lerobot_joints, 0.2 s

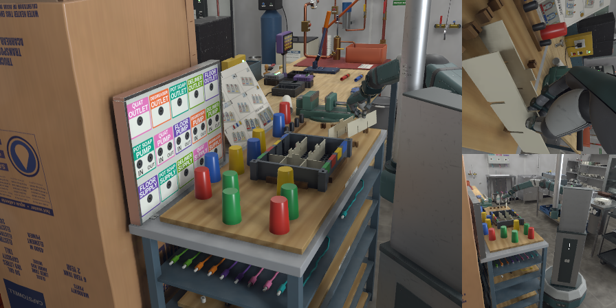R joints -72 70 41 21 -46, 326 783 112, 51 17 -84, -30 95 0, 0, tips 15 40 124, 24 52 125, 6 54 125. Torso joints 704. Base. Camera -888 -625 689, 38 85 -37, 90 -43 -5
{"j1.pos": -72.2, "j2.pos": 70.1, "j3.pos": 40.9, "j4.pos": 21.1, "j5.pos": -46.4, "grip.pos": 0, "thumb_x.pos": 15.0, "thumb_y.pos": 39.5, "thumb_z.pos": 123.8, "index_x.pos": 24.3, "index_y.pos": 52.2, "index_z.pos": 125.3, "middle_x.pos": 5.8, "middle_y.pos": 53.7, "middle_z.pos": 124.7, "t1.pos": 703.9, "forward.pos": 0.0, "left.pos": 0.0, "turn_left.pos": 0.0}

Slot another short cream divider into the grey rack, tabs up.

{"j1.pos": -72.2, "j2.pos": 66.9, "j3.pos": 39.4, "j4.pos": 26.2, "j5.pos": -46.4, "grip.pos": 0, "thumb_x.pos": 16.1, "thumb_y.pos": 50.7, "thumb_z.pos": 120.1, "index_x.pos": 22.8, "index_y.pos": 46.4, "index_z.pos": 122.9, "middle_x.pos": 5.6, "middle_y.pos": 48.6, "middle_z.pos": 122.1, "t1.pos": 703.9, "forward.pos": 0.0, "left.pos": 0.0, "turn_left.pos": 0.0}
